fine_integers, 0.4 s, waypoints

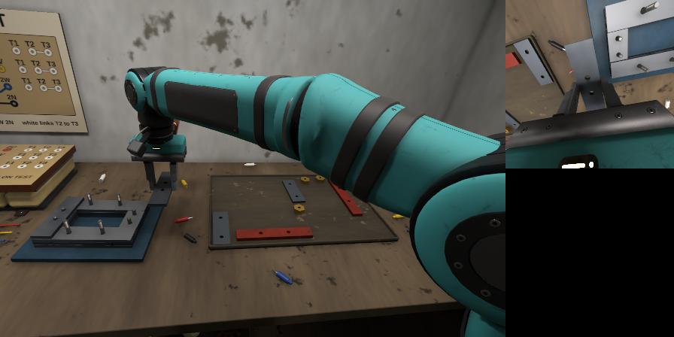R 561 653 111, 0 0 -100, -19 98 0, 40. Camera 53 405 465, 87 6 -48, 11 -99 7
56129,65279,11075,-2971,31244,-63,3968

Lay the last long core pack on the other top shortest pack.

50912,71462,8394,-2717,31255,-48,2951
